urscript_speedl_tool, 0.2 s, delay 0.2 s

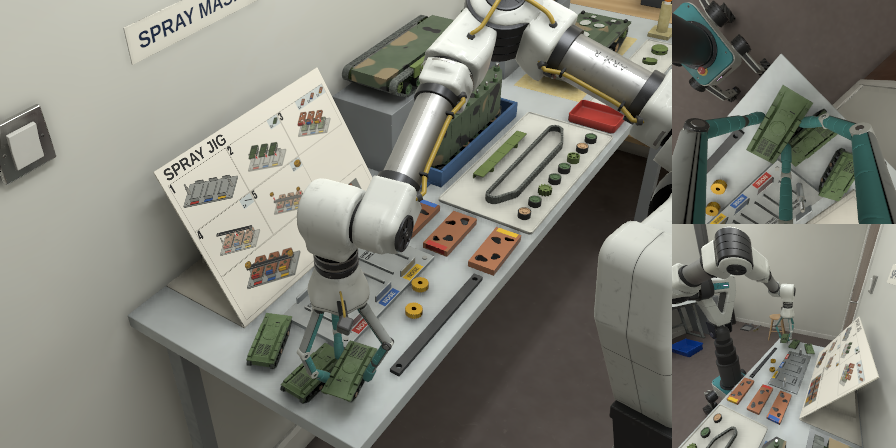R -36 890 798, 0 100 0, -92 0 40, 48, tips 0 -36 199, 22 17 198, -22 17 198. Base. Camera 1745, -3 61 79, 100 5 0

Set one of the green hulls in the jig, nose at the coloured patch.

speedl(in_tool([-0.234, 0.021, -0.032, 0.00, -0.01, -1.89]), a=5)
rq_move(206)
set_thumb([0.000, 0.000, 0.000])
set_index([0.000, -0.006, -0.001])
set_middle([-0.005, -0.001, 0.000])
set_base([0.000, 0.000, 0.00])
